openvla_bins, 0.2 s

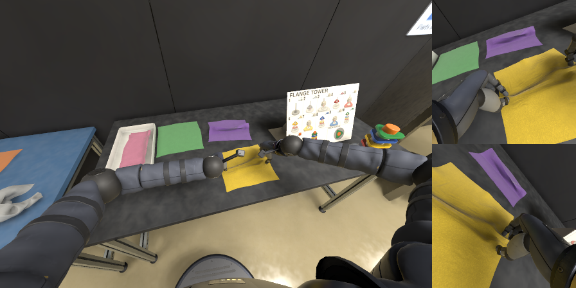R 242 72 717, 9 69 72, -27 -68 68, 14, tips 15 26 124, 15 67 125, 7 43 74, -10 40 66, -21 39 59. L 44 110 677, 36 58 73, 28 68 -68, 0, tips 13 -39 123, 17 -53 125, 7 -45 63, -10 -43 56, -22 -42 50. Base. Head -8 46. Camera 581, 0 -70 -72

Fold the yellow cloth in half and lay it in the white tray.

127 127 129 128 128 128 0 128 130 128 128 126 128 128 128 128 128 128 128 128 128 128 128 128 128 128 128 128 0 128 128 128 128 128 128 128 128 128 128 128 128 128 128 128 128 128 128 128 128
